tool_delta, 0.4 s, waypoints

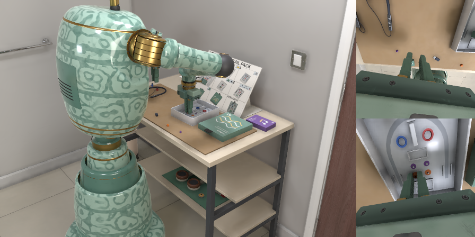R 45 805 1668, 1 100 0, 67 0 -75, 10. L -118 694 1795, 0 100 1, 50 1 -86, 17. Base. Camera 844, 0 45 89, 100 1 0

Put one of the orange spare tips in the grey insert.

R500500504500500501499 L501500499 B500500500
